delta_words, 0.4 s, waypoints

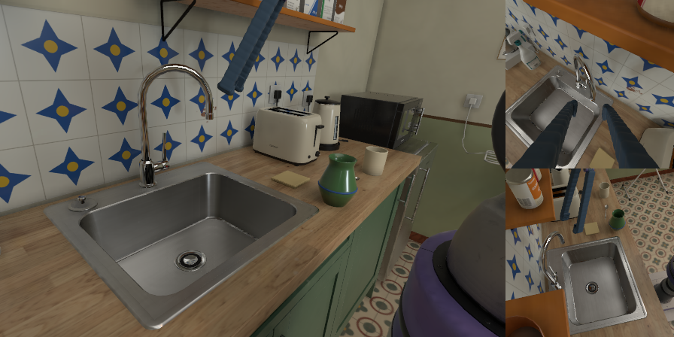R -52 80 847, -42 90 8, 21 1 98, 80. Camera 567, 2 37 93, 100 -6 0

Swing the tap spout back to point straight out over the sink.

R left 51 down 65 away 22 tipaway 2 ccw 4 tipleft 4 close 53
